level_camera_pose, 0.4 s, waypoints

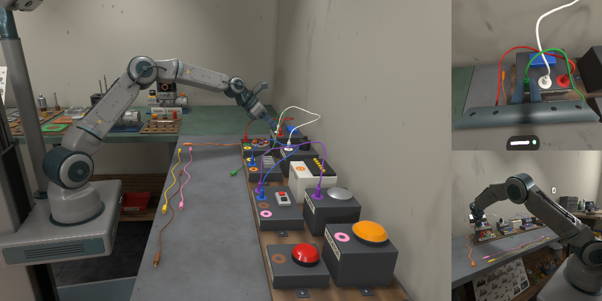R 196 378 1226, 73 68 3, 4 0 -100, 10. Camera 495, 0 37 93, 100 0 0
R549594556573568503504500400010

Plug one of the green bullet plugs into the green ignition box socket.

R549597556572569503504500400000
